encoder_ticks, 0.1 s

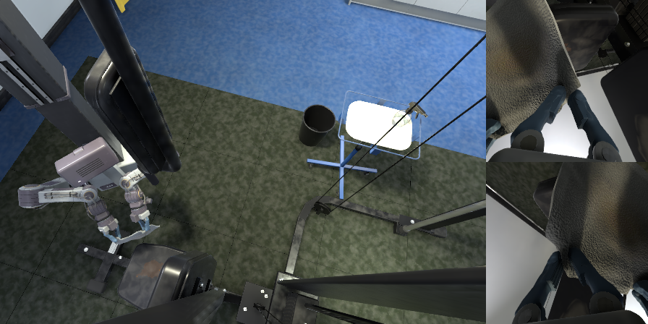R joints 154 20 70 127 65 -5 -30, 382 -78 188, 71 7 -70, -53 71 -47, 4. L joints 153 16 71 124 66 -6 -28, 381 60 188, 71 -6 -70, 52 71 47, 4. Torso joints 45. Base. Camera 756 370 1526, -37 17 -92, 35 94 3
3795,2281,2843,3488,2793,1994,1703,4,3790,2230,2855,3456,2797,1985,1725,4,45,0,0,2048

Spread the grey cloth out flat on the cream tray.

3795,2281,2843,3488,2793,1994,1703,6,3790,2230,2855,3455,2797,1984,1725,6,45,0,0,2048
